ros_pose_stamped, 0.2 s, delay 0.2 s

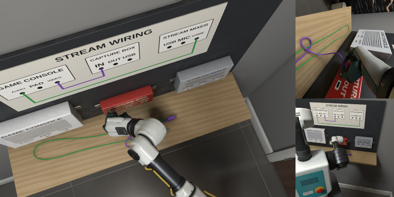R 673 -300 966, 61 -39 -69, 46 89 -9, 8, tips 18 30 107, 18 61 109, 6 46 63, -11 43 55, -22 42 50. Base. Camera 419 -185 2037, 19 -22 -96, -76 -65 0
pose: {position: {x: 0.6732, y: -0.3002, z: 0.9664}, orientation: {x: 0.199, y: 0.897, z: -0.133, w: 0.372}}
gripper: {position: 0.0084}
thumb: {thumb_x: 0.0177, thumb_y: 0.0299, thumb_z: 0.1073}
index: {index_x: 0.0183, index_y: 0.0611, index_z: 0.1090}
middle: {middle_x: 0.0062, middle_y: 0.0457, middle_z: 0.0627}
ring: {ring_x: -0.0106, ring_y: 0.0433, ring_z: 0.0555}
little: {little_x: -0.0220, little_y: 0.0417, little_z: 0.0503}
base: {forward: 0.0000, left: 0.0000, turn_left: 0.000}

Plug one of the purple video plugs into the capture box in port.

pose: {position: {x: 0.6769, y: -0.3017, z: 0.9680}, orientation: {x: 0.226, y: 0.880, z: -0.080, w: 0.409}}
gripper: {position: 0.0000}
thumb: {thumb_x: 0.0183, thumb_y: 0.0489, thumb_z: 0.0953}
index: {index_x: 0.0233, index_y: 0.0380, index_z: 0.0940}
middle: {middle_x: 0.0063, middle_y: 0.0456, middle_z: 0.0628}
ring: {ring_x: -0.0101, ring_y: 0.0434, ring_z: 0.0555}
little: {little_x: -0.0215, little_y: 0.0417, little_z: 0.0504}
base: {forward: 0.0001, left: -0.0001, turn_left: 0.000}
